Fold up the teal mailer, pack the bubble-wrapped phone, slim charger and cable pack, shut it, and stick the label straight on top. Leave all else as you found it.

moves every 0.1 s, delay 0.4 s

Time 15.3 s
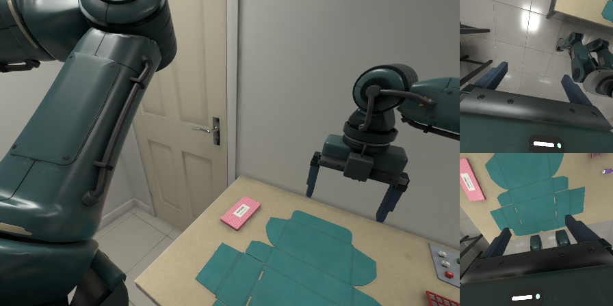C528 R555566320500600499585499447110e597521259 L401557297501600501584500446110e473492317 E533528

hold
hold
E490508
E464526
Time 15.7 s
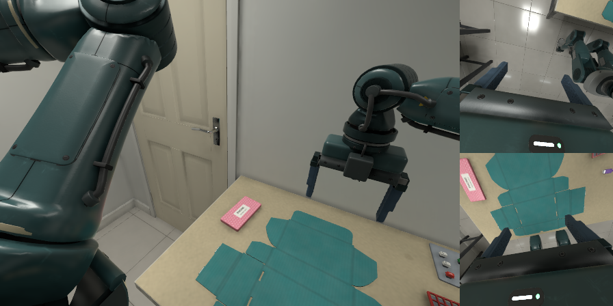C528 R555566320500600499585499447110e597521259 L401557297501600501584500446110e473492317 E533528

E432550
E405569
E396576
E408568
E438546
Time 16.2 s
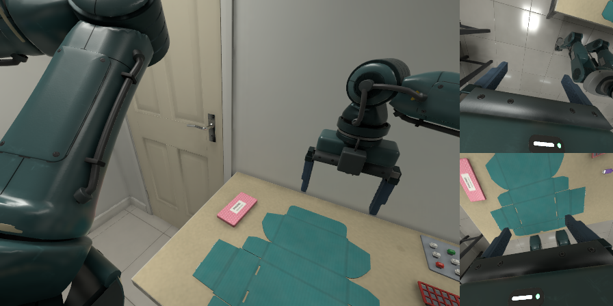C530 R550566323500600499587499451110e595520264 L398556293501600501587500450110e469491316 E530530

hold
hold
hold
hold
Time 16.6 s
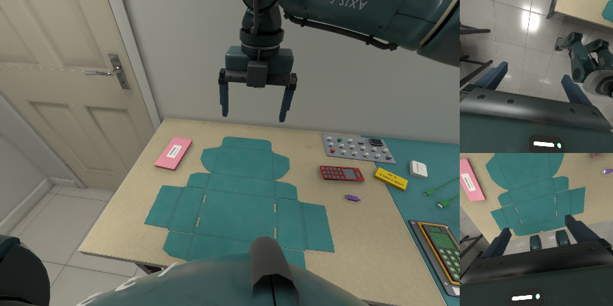C547 R508559338501600500599499490110e573514302 L380549249500600501599500489110e436485298 E506547

hold
hold
hold
R499500499
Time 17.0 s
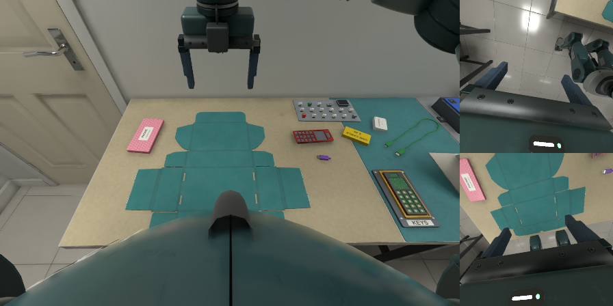C552 R495557339501600500600499501110e564512310 L379547236500600501600500500110e428483292 E500552

R496501497499502502500
R492502495497504505500
R487503492494506508500e502504501
R482504488492508510500e502504501
R477503484490511512500e503506501
R473501481487514514500e503508502
R469497478483517516500e504510502
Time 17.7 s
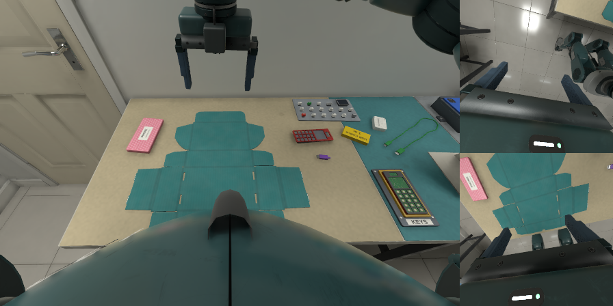C552 R494558338497600498600503498110e564513311 L379547236500600501600500500110e428483292 E500552

R466493476479519517500e505512502
R465487476475521517500e505513502
R464480477471524517500e506513502
R464474479466526516500e506514502
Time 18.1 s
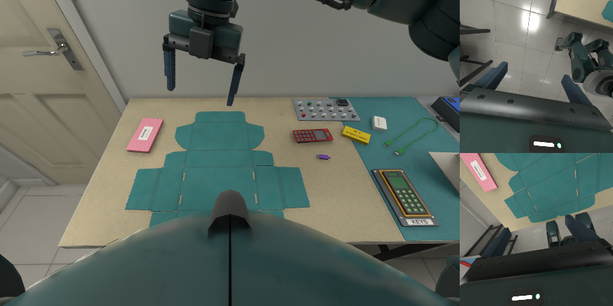C552 R484559331478596484596518480110e565515311 L379547236500600501600500500110e428483292 E500552

R466467483460527515500e506517502
R469461490455528514500e506518502
R473458499450528512500e507517501
R478457508446528510500e509517500
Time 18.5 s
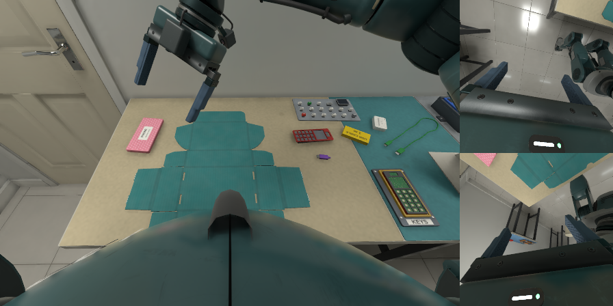C552 R468553320447577464577526441110e567520312 L379547236500600501600500500110e428483292 E500552

R483459517442526508500e507514500
R488463526438524507500
R493473534436523505500
R497484538435522503500
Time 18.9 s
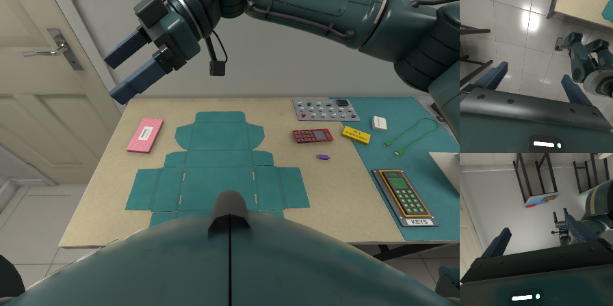C552 R455537315418535455542485410110e570527313 L379548236500600501600500500110e428483292 E500552

R501496540435520502500
R504510539436520502500
R508523536438520501500
R512534530440521499500
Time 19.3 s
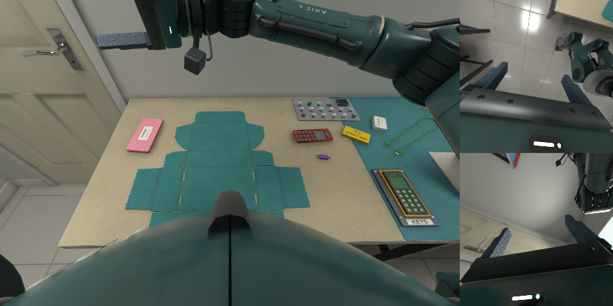C552 R449521326402494479516416449110e573533313 L379547236500600501600500500110e428483292 E500552

R516542524442522498500
R519550517445523497500e506493498
R525555510448525496500e506492498
R530557502451526495500e506494498
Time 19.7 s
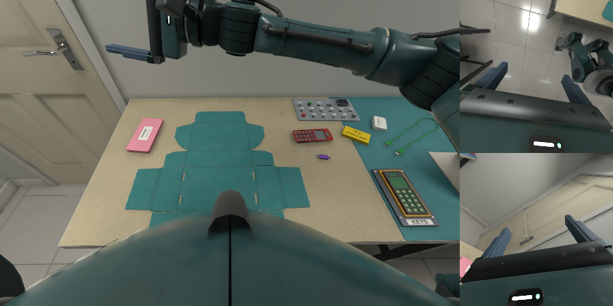C552 R450525343402493519514409538110e576534312 L379547236500600501600500500110e428483292 E500552

R534557493455527494500e505492498
R538556486459528493500e504493498
R540551481463528491500e505494498
R542546477467527490500e504495498
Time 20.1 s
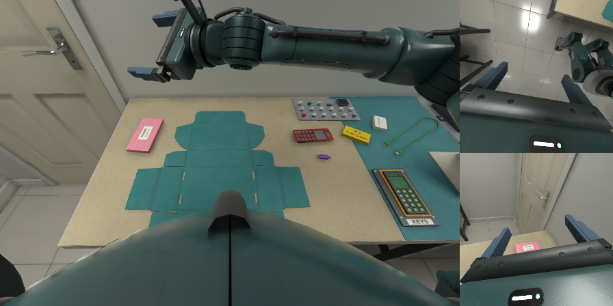C552 R459546350415527546535464586110e580531311 L379547236500600501600500500110e428483292 E500552

R542540474471526489500e505495498
R541533472475525488500e502496499
R539527472479522487500e502495499
R537522473483520488500e501497499
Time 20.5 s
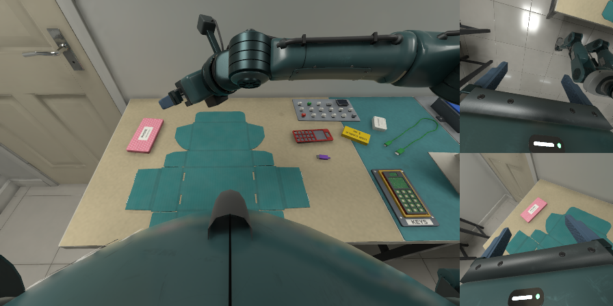C552 R475571345441566547569511571110e582530310 L379548236500600501600500500110e428483292 E500552

R533516476486518489500e501498499
R529512479489515489500e502496499
R524508482491512491500
R519504486493509493500
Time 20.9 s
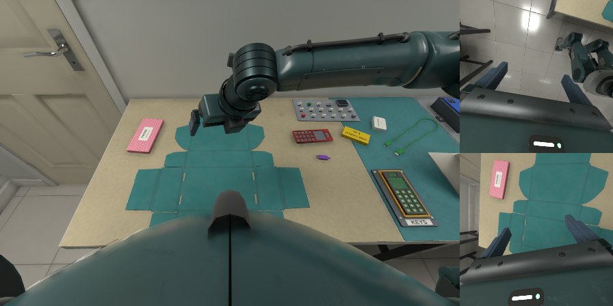C552 R494586333471590534592517534110e584528309 L379548236500600501600500500110e428483292 E500552

R514503490495506495500
R508502494497504496500
R503501497
hold
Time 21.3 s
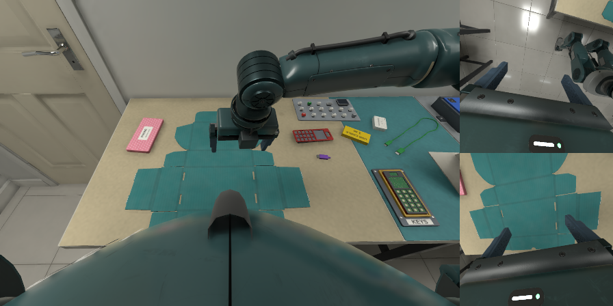C552 R507591323493597522599505509110e586526309 L379547236500600501600500500110e428483292 E500552

hold
hold
hold
hold
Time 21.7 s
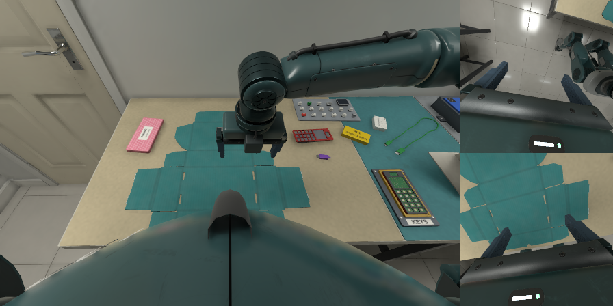C552 R511592320500599517600500502110e586526309 L379547236500600501600500500110e428483292 E500552

L501501499499501499500
L501501498498502499500
L501501497497502499500e498506505
L502501496496503499500
L502501496496503498500e496509507
L502502495496504498500e495510508
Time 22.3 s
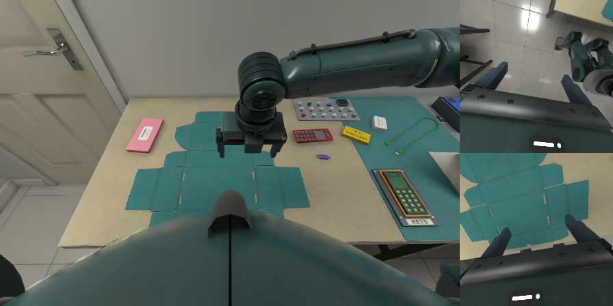C552 R511592320500599517600500502110e586526309 L379547236501600500600499499110e428483292 E500552

L503502494495505497500e496511508
L504502494494505497500e496513509
L504501493493505497500e495516510
L504501492493506496500e495515509
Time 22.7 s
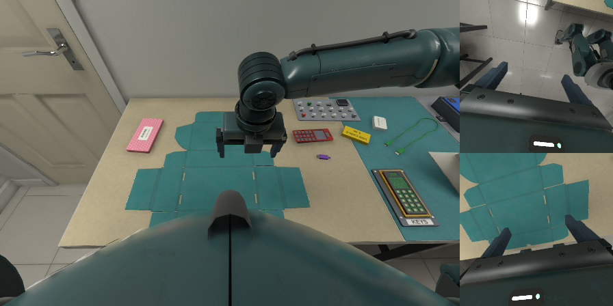C552 R511592320500599517600500502110e586526309 L380548234503600494600497495110e427486294 E500552

L504501491492506495500e494517509
L505500490492506494500e494519510
L506500490492507494500e493521509
L506499489491507494500e493523509
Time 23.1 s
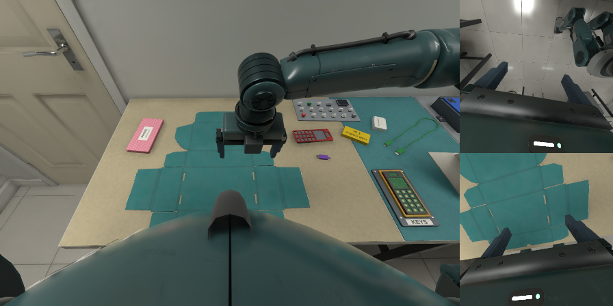C552 R511592320500599517600500502110e586526309 L381549231507599484599491488110e425492298 E500552

L506498488490507493500e493524509
L506497488490507492500e492526508
L507496487490507491500e491528507
L508495487490507490500e490530506
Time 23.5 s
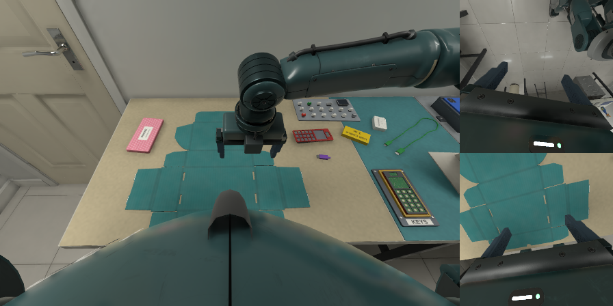C552 R511592320500599517600500502110e586526309 L384549227513595472596481479110e423500302 E500552

L508494488490507490500e492531506
L509492487490507489500e491532504
L509490487490506488500e489535502
L509489488489505487500e490534500
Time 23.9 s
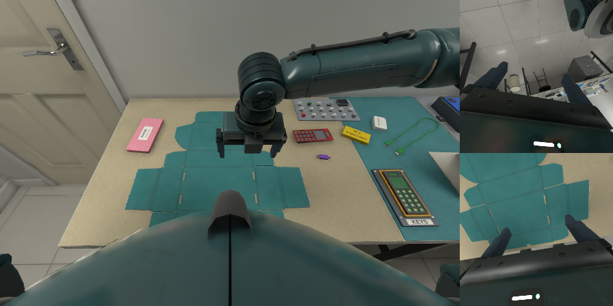C552 R511592320500599517600500502110e586526309 L387547222521587456590465473110e419511306 E500552

L510488489489505486500e490535498
L510486489490505486500e490536496
L511484490490504486500e489538493
L511483492490502485500e488539490
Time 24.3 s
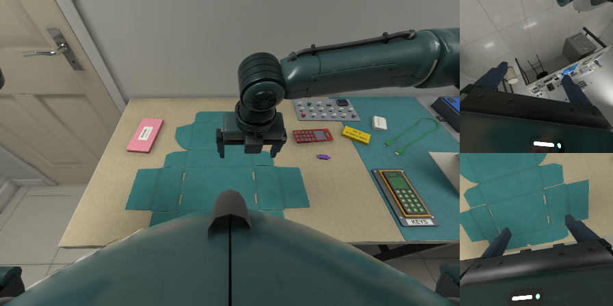C552 R511592320500599517600500502110e586526309 L391543216530575441579446471110e415526307 E500552

L511482494490501485500e488538487
L511480496491500484500e488538485
L512479497491499484500e488537482
L512479499491498484500e489536480
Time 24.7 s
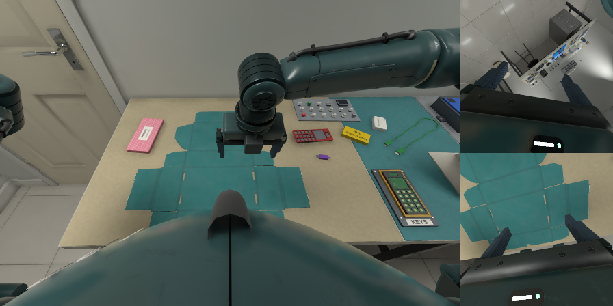C552 R511592320500599517600500502110e586526309 L395537212540557428563426476110e411542306 E500552

L513478502492497484500e489535477
L513478505492496485500e488534473
L513478507492495486500e488532470
L513478510493494486500e488529468
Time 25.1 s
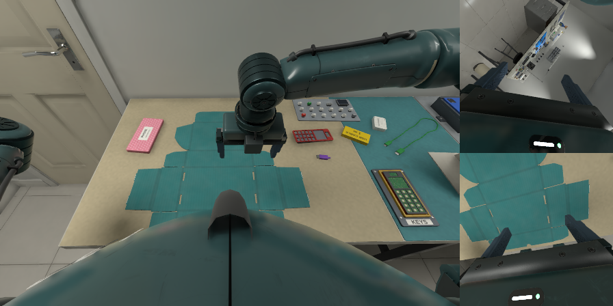C552 R511592320500599517600500502110e586526309 L400528211551536422543411488110e405558299 E500552

L514478513494492486500e487526466
L514480516494491487500e487523463
L513482518495491488500e488520461
L513484521495490490500e488516460
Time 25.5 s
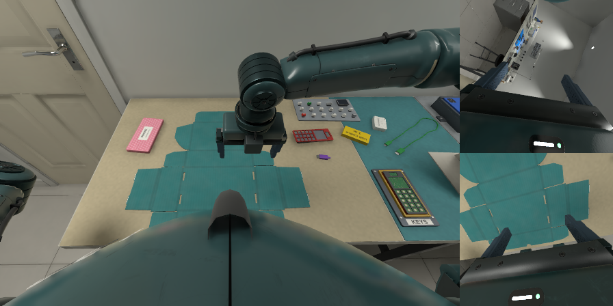C552 R511592320500599517600500502110e586526309 L406518213561513422522403501110e400573288 E500552

L513486523496489491500e488513459
L513488525496488492500e488509458
L513491527497488493500e488505458
L513493530497488495500e487501458
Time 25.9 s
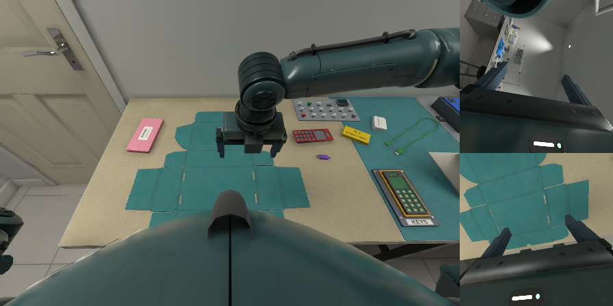C552 R511592320500599517600500502110e586526309 L412510221572495430503401510110e395584272 E500552

L514496534495488497500e487497459
L515500541493487500500e488493460
L517506551490487502500e487487462
L520515561486486506500e485482465
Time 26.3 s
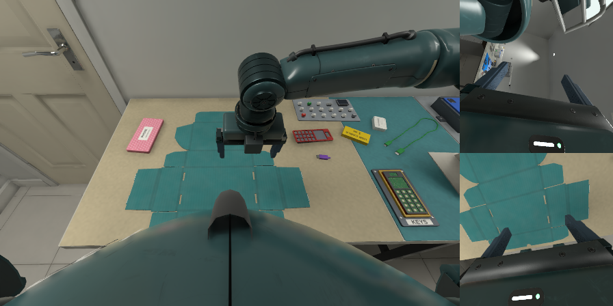C552 R511592320500599517600500502110e586526309 L418506232581482444489402515110e390588253 E500552

L524530573480485511500e484477469
L527548581472487514500e484473476
L529557574467491514500e485474487
L530552558467495510500e489482499
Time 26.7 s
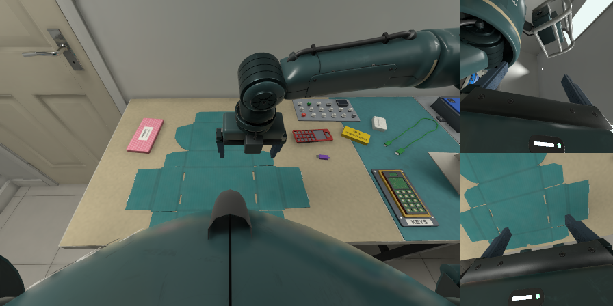C552 R511592320500599517600500502110e586526309 L425507252590477462486404525110e384585236 E500552

L529537543468498503500e494491507
L528521533467500498500e496496511
L528509528467501495500e498499514
L528503526466502493500e499500516
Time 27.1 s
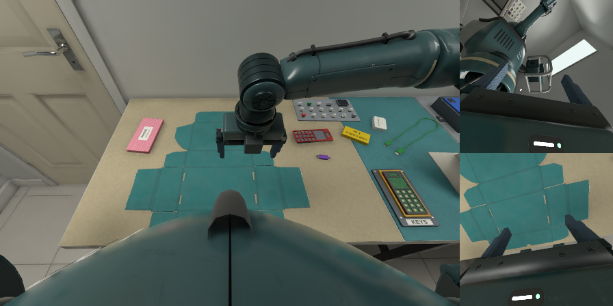C552 R511592320500599517600500502110e586526309 L437528283598485485497421561110e377574226 E500552

L528502525466503492500e499499517
L527505524465503493500e499499517
L527508523464503494500e499498516
L526511521464504495500e499497515
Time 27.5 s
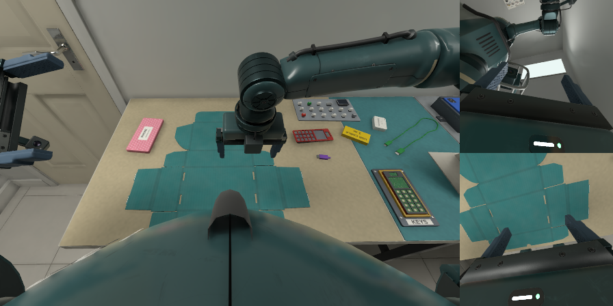C552 R511592320500599517600500502110e586526309 L449536297597476493496459591110e375571231 E500552

L526515520464504496500e499496515
L525518519464503497500e499495514
L524521517464502497500e498494513
L523523514463502497500e498493513
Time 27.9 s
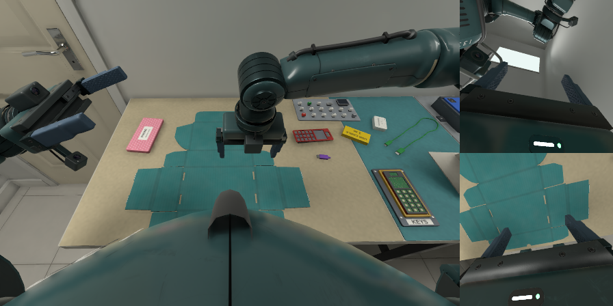C552 R511592320500599517600500502110e586526309 L461540307594466504500511599110e375570238 E500552

L523524511462502498500e498493512
L522525508462502498500e499493512
L520528505462501498500e499493511
L519530502462500498500e499493511
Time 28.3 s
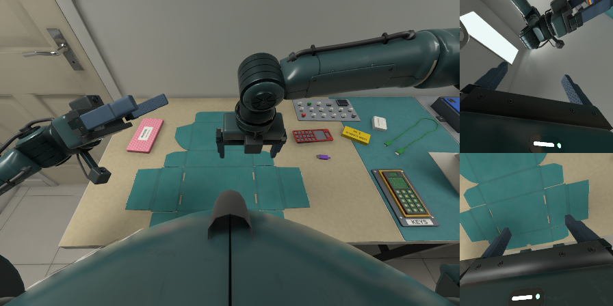C552 R511592320500599517600500502110e586526309 L471549314593468518505560580110e374569244 E500552

L517532499462500499500e499493510
L515534496463500499500e499492510
L513536492463499500500
L511537489463498502500
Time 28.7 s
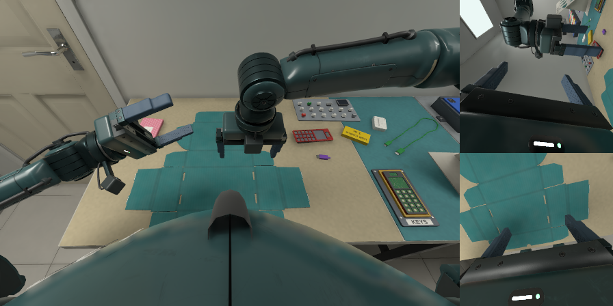C552 R511592320500599517600500502110e586526309 L481561317593480532509594533110e374566249 E500552

L508539488462496503500
L505541487461494504500
L502541488460492506500
L500538490460490507500
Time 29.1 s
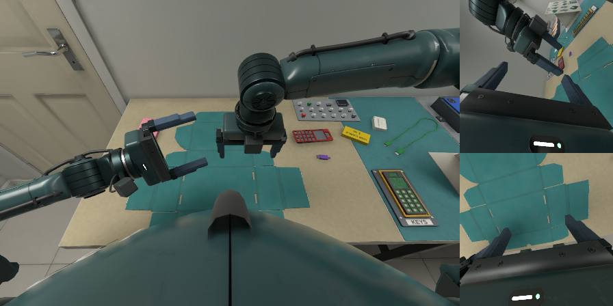C552 R511592320500599517600500502110e586526309 L487576315592500539510597477110e374564254 E500552

L498534493463488507500e504495517
L496528495467487508500e505495518
L494522498471487509500e506495519
L493518499474487509500e507495519
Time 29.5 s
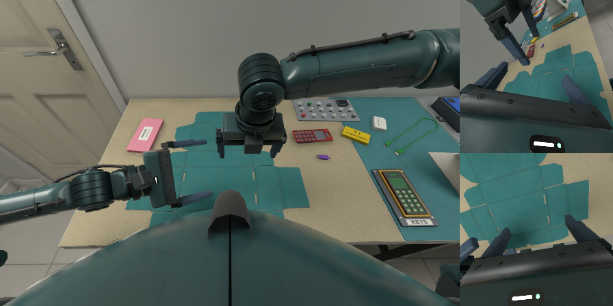C552 R511592320500599517600500502110e586526309 L489594310587531539509567426110e374561258 E500552

L493515499477487509500e507495518
L492511498479488510500e508495518
L491508497481488511500e508494518
L490506497483488511500e508494517
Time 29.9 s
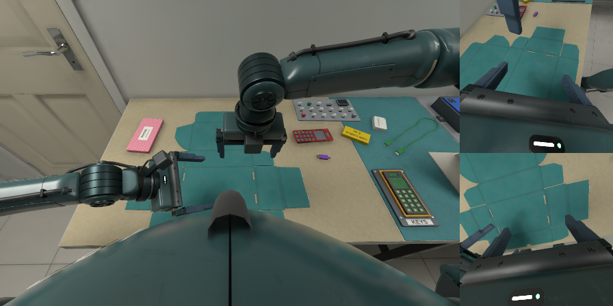C552 R511592320500599517600500502110e586526309 L486605308574559533521527406110e376558266 E500552

L489505497485488511500e507493516
L488503496486489511500e507492515
L488500495488489510500e507492513
L488499495489490510500e507490513
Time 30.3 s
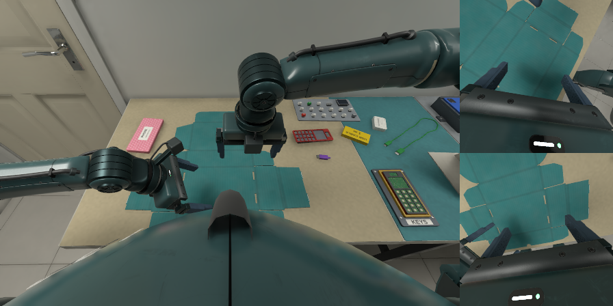C552 R511592320500599517600500502110e586526309 L482610307557578524537502407110e379556273 E500552

L488499495490491511500e507492513
L487498496492491511500e508492512
L488496495493491510500e506492510
L488495495494492510500e507492510
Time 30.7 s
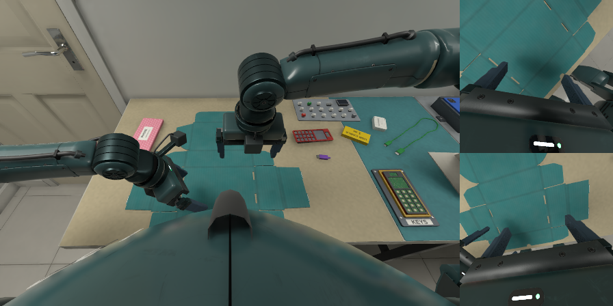C552 R511592320500599517600500502110e586526309 L477611305540590515553491416110e382553280 E500552

L488496495494493509500e506493508
L489496496495494508500e506493507
L490495497496495508500e505493507
L491495497497495507500e505494506
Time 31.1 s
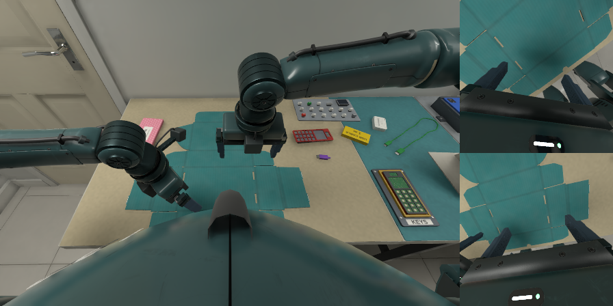C552 R511592320500599517600500502110e586526309 L471610303523597508566491425110e385549285 E500552

L492495497498495506500e505494505
L493496497498496505500
L494497498498497505500
L496497498499498504500
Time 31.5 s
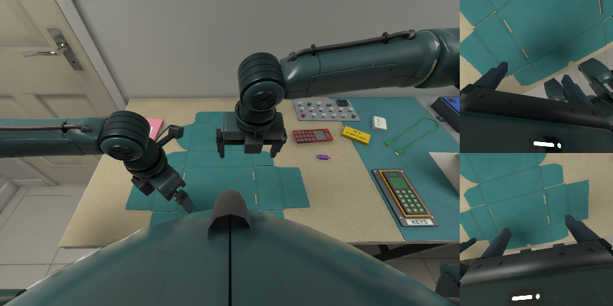C552 R511592320500599517600500502110e586526309 L466608302510599503573495432110e387546288 E500552

L497498499499499503500
L498499499
hold
hold
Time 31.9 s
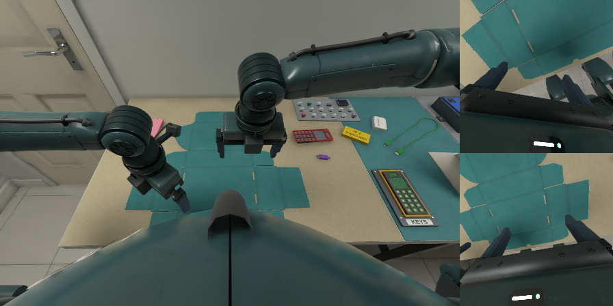C552 R511592320500599517600500502110e586526309 L464606301502600501577499437110e388544290 E500552

hold
R497510503499500500500 L504505498500507501500
R494522506497500500500 L508512496501516501500
R491534509494500499500 L513520493501526502500
R488541512493500498500 L516525491501533503500
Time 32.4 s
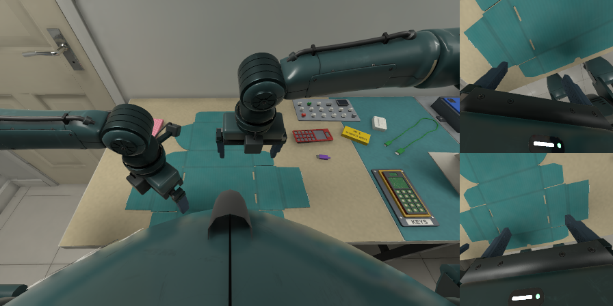C552 R511592320500599517600500502110e586526309 L463606300500600500578500437110e389543290 E500552

R487545512492500498500 L518527490501536503500e523511517
R487545512493500499500 L517527491501534502500e524509515
R490543510494501499500 L513527493501527502500
R492539508496501499500 L509528496501518501500
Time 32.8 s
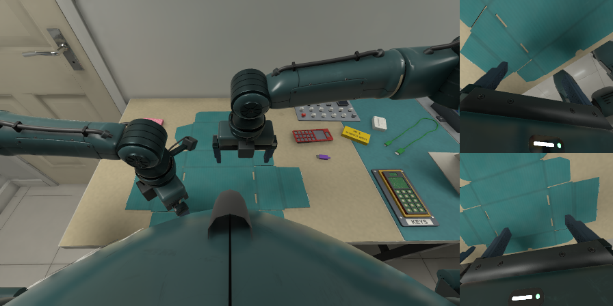C552 R508603323501599511600499502110e582532310 L467612298498600501556502417110e393546294 E500552

R495533505498500500500 L504526499500508500500
R499527502e493513499 L501522500500502500500
R500520500e496508499 L500516500
R500514500 L500511500
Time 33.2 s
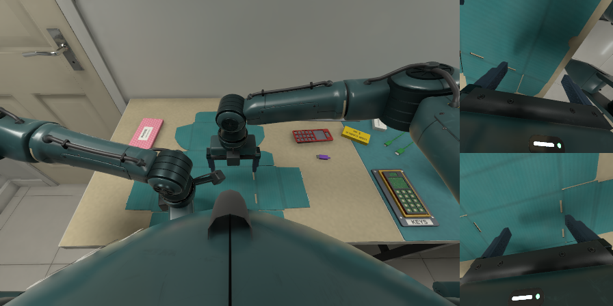C552 R503622328504600500600496501110e572544312 L473624294495600504513505401110e403551300 E500552

R501511500 L500509501
hold
hold
hold
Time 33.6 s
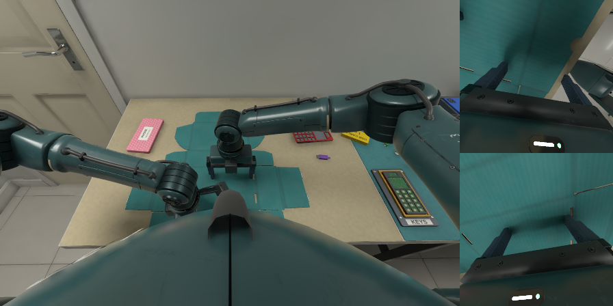C552 R502632329503600499600497502109e568551312 L474632295496600504508504400109e405556300 E500552

R501511500 L499504505
R501513500 L499500509
R501513499 L499500514
R501513497 L499500515502500499500
L499500512503500494500
